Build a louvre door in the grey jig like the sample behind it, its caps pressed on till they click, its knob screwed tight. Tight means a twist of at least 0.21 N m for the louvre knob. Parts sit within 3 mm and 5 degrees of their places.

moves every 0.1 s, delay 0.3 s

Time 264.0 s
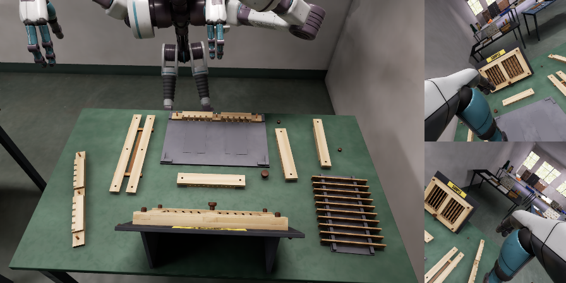C550 R378620443500600501510501400119t521487652i530630654m506630655e322596565 L497642483501600501490499599119t521514652i534370654m509370654e591647528

B526471474
B522476478
B518480482
B514485487
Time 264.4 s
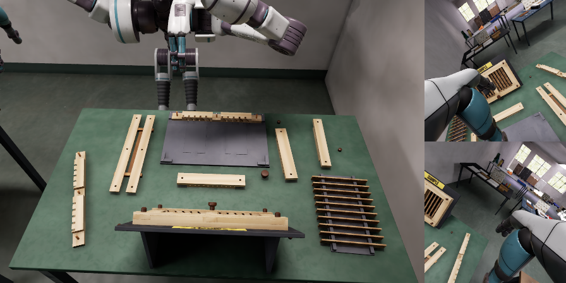C550 R347620436501600501500501400119t521487652i530630654m506630655e303596564 L469642466501600501499499600119t521514652i534370654m509370654e567647502

B509490491
hold
hold
hold
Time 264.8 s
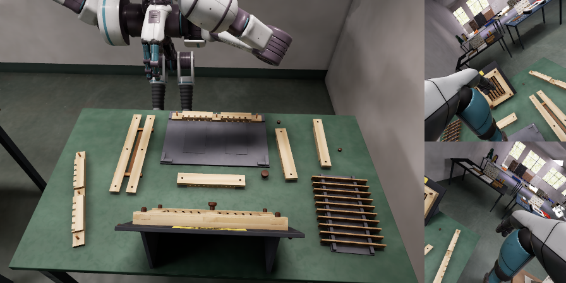C550 R329620434501600501495501400119t521487652i530630654m506630655e292596563 L453642457501600501504499600119t521514652i534370654m509370654e552647487

hold
hold
hold
hold
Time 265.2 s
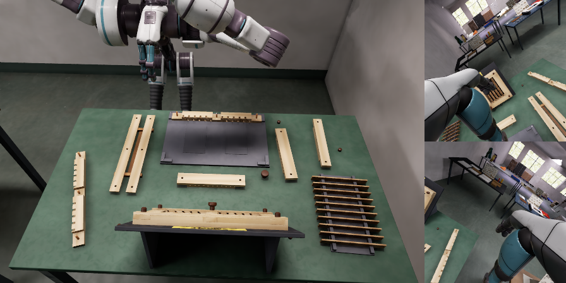C550 R328620434501600500494500400119t521487652i530630654m506630655e291596564 L451642456501600500505500600119t521514652i534370654m509370654e551647486

hold
hold
R499506505 L496505498500501500500t500499500i500502500m500501500e502497502
R496516511 L489512493500502500500t500496501i500505501m500505500e503491505
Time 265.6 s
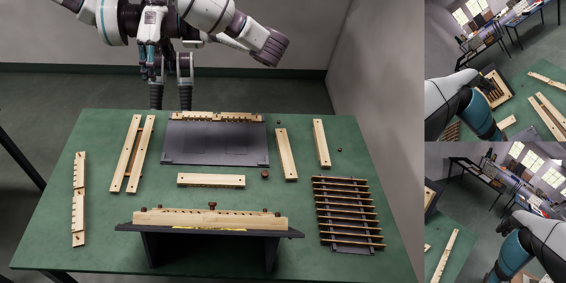C550 R327620434500600501494501400119t521487652i530630654m506630655e291596564 L451642456501600500505500600119t521514652i534370654m509370654e551647486

R492529519 L479522488500505500500t500492501i500508501m500508500e504485508
R490537527 L471529484500507500500t500490501i500509501m500510500e503484507
R489545533 L464537480499511501500t500489500i500510500m500511500e495497498
R489549536 L459544477499513501500t500489500i500510500m500511500
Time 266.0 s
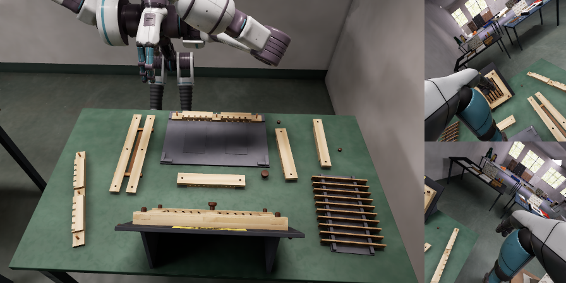C550 R328622436500600500494500400119t521487652i530630654m506630655e289597565 L450644455501600500506500600119t521512652i534373654m509371654e551645487

R488552536 L457549474499516501500t500489500i500510500m500511500
R488552535 L456549472499518501500t500489500i500511500m500511500
R488553536 L456549473499519501500t500489500i500511500m500511500e481531482
R489551537 L457548475499519502500t500489500i500511500m500511500
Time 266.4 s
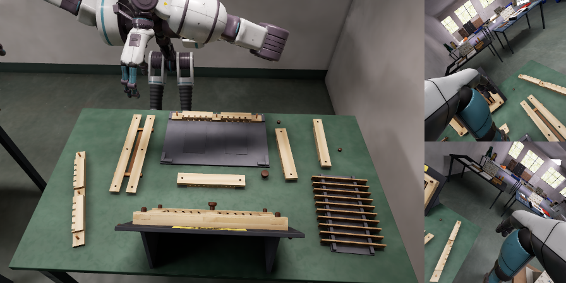C550 R323640448500600500494500400119t521487652i530630654m506630655e278610576 L436658448502600500520500598094t522499653i534385655m509385654e549644485

R490543532 L463541479499517502500t500496500i500505500m500506500
R491535526 L470534482499514502500t500492500i500504500m500504500
R493531522501500501500 L474529484499513501500t500501500i500501500m500501500
R494531520 L475529484499512501500t500498500i500504500m500504500
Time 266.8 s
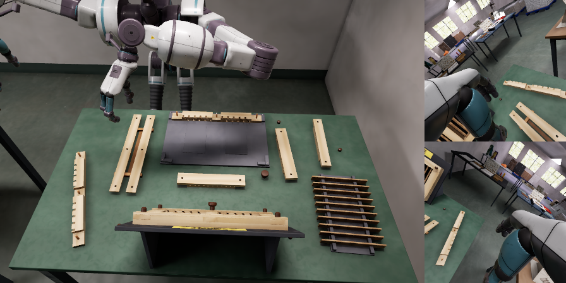C550 R319661463501600499494500400119t521487652i530630654m506630655e265635587 L419678436501600500544500590067t522486653i534399655m509398654e540656477

R494531520e496583488 L474529485499513501500i500501500m500501500e484519492
R492531521e502574494 L474529484500512501500t501486499i499507499m500506499e484518492
R491531523e506566501 L472530484500513501500t500499500i500502500m500501500e481519492
R492531524e510564503 L466538481500516501500t500497500i500503500m500502500e475526490
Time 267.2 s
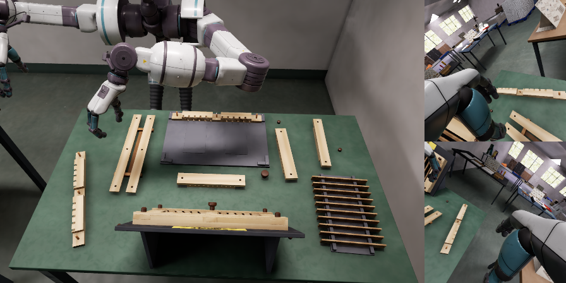C550 R316674472500600499495499400119t521486652i530630654m506630655e259668586 L408690430501600499560500580060t522483653i534402655m509402655e533666473

R492529522 L460543477499519502500t499504500i500498500m500499500e469529490
R493524515 L457549473499520501500i500499500
R495515509 L456548473499519501500
L456548474499517501500
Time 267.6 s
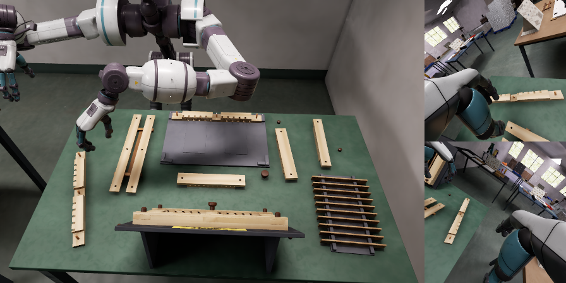C550 R313687481501600499494499400119t521486652i530630654m506630655e261699584 L396703423500600499575501567051t522477653i533406655m509406654e525673469

R499501502 L458548475499516502500
L462549477499514502500e455527497
L468548481499511501500e461524500
L479542488499508501500e472520501
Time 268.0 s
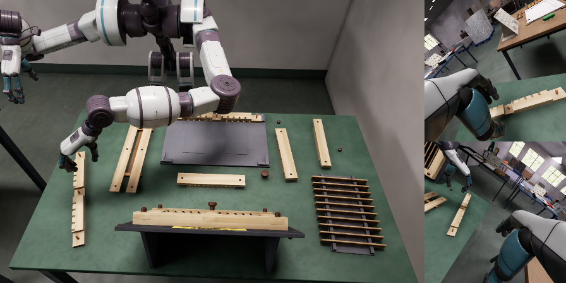C550 R311694486500600500494500400119t521486652i530630654m506630655e264711586 L379722412499600499590501544053t521479653i533405655m509405654e507685465

L489536494499506501500
L497531497
L499525499
L500515500
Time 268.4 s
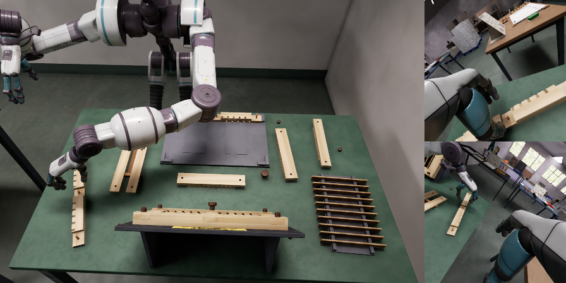C550 R311694486500600500494500400119t521486652i530630654m506630655e264710586 L366741404498600500596502529054t521479653i533405655m509405654e491695464

L500505500500500500500
hold
L500499501
hold
